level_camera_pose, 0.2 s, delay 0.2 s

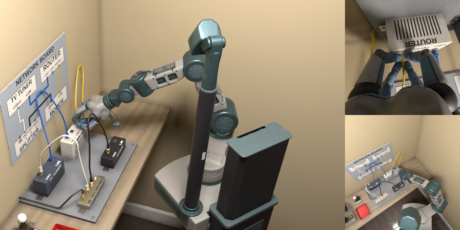R -300 1190 1488, -75 66 8, -61 -64 -47, 13, tips 0 -16 155, 20 0 158, 0 16 160, -14 0 157. Base. Camera 1312, 4 61 79, 100 -7 0
R425797622425566508439436453013t500500500i500500500m500500500r500500500 B500500500

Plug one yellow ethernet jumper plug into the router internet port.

R425796622425566508439436453016t500483507m500486493r511500495
